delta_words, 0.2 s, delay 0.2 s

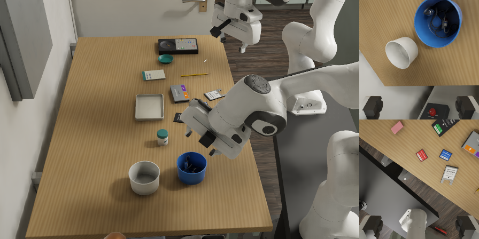R 195 720 1248, -5 99 -9, -64 4 77, 80. L 74 835 863, -47 87 14, 79 48 -39, 80. Camera 1930, 1 65 76, 100 -1 0

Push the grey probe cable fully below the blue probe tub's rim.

R right 0 L left 10 down 22 away 25 tipaway 1 ccw 8 tipright 6 close 40
